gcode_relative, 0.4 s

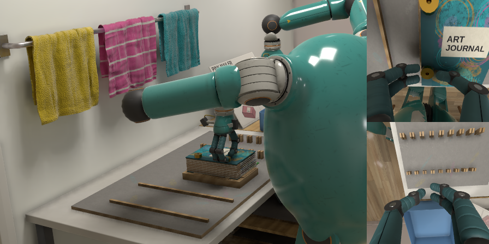R 457 -265 226, 0 1 -100, 94 34 0, 8, tips 0 -13 145, 12 13 147, -12 12 146. L 293 114 92, -1 1 -100, 31 -95 -1, 28, tips 0 23 129, 12 -22 130, -12 -22 130. Base. Camera -927 1153 655, 78 -57 -26, -60 -80 -7

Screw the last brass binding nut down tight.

T1 G91 G1 X0.0 Y0.0 Z0.0 A0.0 B0.0 C0.0 S8.7
T2 G91 G1 X-0.3 Y-0.7 Z0.4 A0.4 B-0.5 C50.7 S27.4
